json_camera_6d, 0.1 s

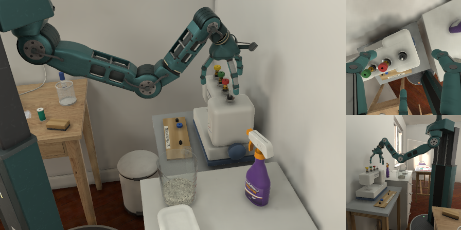R 181 -117 1254, 14 83 54, -69 47 -55, 137, tips 0 -74 153, 67 39 153, -68 39 153. Base. Camera 909, -5 -84 -53
{"arm": {"position": [0.181, -0.117, 1.254], "rotation": [0.709, 0.296, -0.640, -0.692, 0.471, -0.547], "gripper": 0.137, "thumb": [0.000, -0.074, 0.153], "index": [0.067, 0.039, 0.153], "middle": [-0.068, 0.039, 0.153]}, "base": [0.000, 0.000, 0.000]}

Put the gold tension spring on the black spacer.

{"arm": {"position": [0.145, -0.107, 1.258], "rotation": [0.681, 0.242, -0.691, -0.681, 0.554, -0.478], "gripper": 0.120, "thumb": [0.000, -0.068, 0.153], "index": [0.057, 0.033, 0.153], "middle": [-0.058, 0.033, 0.153]}, "base": [0.000, 0.000, 0.000]}
